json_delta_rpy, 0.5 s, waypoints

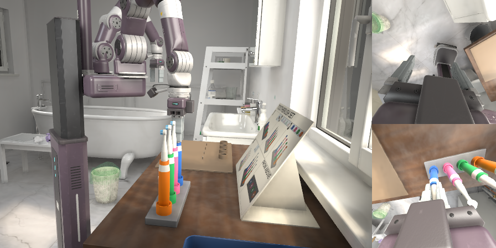R 70 -515 174, 0 0 -100, -69 -72 0, 15. L 423 285 317, 0 0 -100, 0 -100 0, 94. Base. Camera -372 -1203 370, 56 81 -19, 83 -56 3

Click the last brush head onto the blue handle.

{"right": {"position": {"x": 1.0, "y": -1.1, "z": 0.1}, "rotation": {"roll": 0.6, "pitch": 0.1, "yaw": 0.0}, "grip": 0.45}, "left": {"position": {"x": 0.4, "y": -3.6, "z": 1.4}, "rotation": {"roll": 0.1, "pitch": 0.0, "yaw": 0.0}}}
